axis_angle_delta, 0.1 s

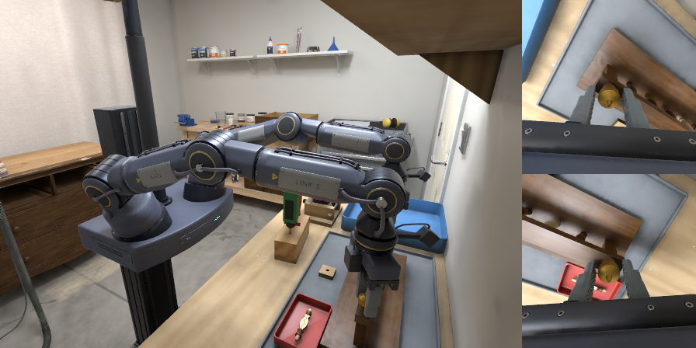R 695 -147 140, 1 -1 -100, 48 -88 1, 35. L 698 173 141, 0 0 -100, 48 -87 0, 35. Base. Camera 722 -597 542, -46 82 -33, 88 48 -1

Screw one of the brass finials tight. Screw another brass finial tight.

right position: 0.0 0.0 0.0; rotation: 0.00 0.00 1.00 27.8
left position: 0.0 0.0 0.0; rotation: 0.00 0.00 1.00 27.8
base: 0.0 0.0 0.0
